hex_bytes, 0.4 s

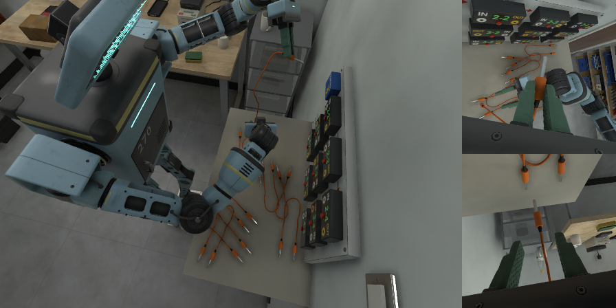R 111 728 531, 3 65 76, -100 0 4, 42. L 166 415 550, 21 75 -62, -56 -43 -71, 12. Base. Camera 896, 0 88 47, 100 0 0

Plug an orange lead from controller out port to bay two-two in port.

80B7FC8F88128057EB9E2800800800800800800FFF800800800
